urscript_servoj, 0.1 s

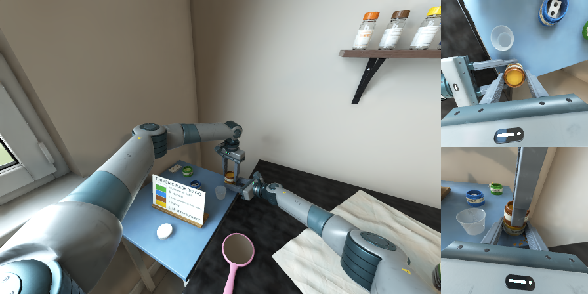R joints 67 -6 -94 45 -28 20 -85, 737 313 18, 24 91 -34, 97 -26 0, 57. L joints 88 36 -97 69 91 -82 -159, 737 315 59, 0 0 -100, 20 98 0, 58. Torso joints 620. Base. Camera 135 45 619, 76 41 -51, 48 -88 0
servoj([1.1667, -0.1050, -1.6395, 0.7849, -0.4813, 0.3457, -1.4867]) # right
rq_move(142) # right
servoj([1.5362, 0.6326, -1.6933, 1.2052, 1.5920, -1.4231, -2.7720]) # left
rq_move(139) # left
set_torso([0.620])
set_base([0.000, 0.000, 0.0000])

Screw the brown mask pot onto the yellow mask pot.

servoj([1.1645, -0.1195, -1.6198, 0.7299, -0.4774, 0.4333, -1.5212]) # right
rq_move(163) # right
servoj([1.5346, 0.6359, -1.6929, 1.2096, 1.5918, -1.4221, -2.8134]) # left
rq_move(103) # left
set_base([0.000, 0.000, -0.0001])
